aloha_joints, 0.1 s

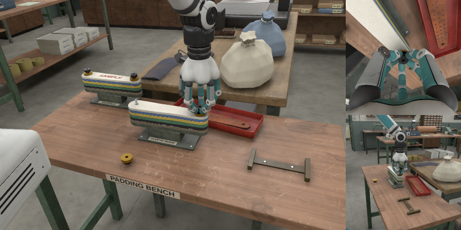R joints 33 43 93 0 43 71, 547 -311 931, 0 0 -100, -23 -97 0, 18, tips 0 -17 145, 16 -1 145, 6 16 145, -13 11 145, -14 -9 146. Torso joints 753. Base. Camera -136 -369 1333, 83 17 -53, 16 -99 -6
[0.569, 0.755, 1.628, -0.001, 0.758, 1.232, 0.11, 0.000, -0.017, 0.145, 0.016, -0.001, 0.145, 0.006, 0.016, 0.145, -0.013, 0.011, 0.145, -0.014, -0.009, 0.146, 0.753, 0.000, 0.000, 0.000]

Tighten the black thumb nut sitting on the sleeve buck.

[0.570, 0.753, 1.628, 0.000, 0.761, 1.683, 0.02, 0.000, 0.002, 0.134, -0.010, 0.003, 0.127, -0.002, -0.010, 0.127, 0.003, -0.010, 0.127, 0.009, 0.007, 0.127, 0.753, 0.000, 0.000, 0.000]
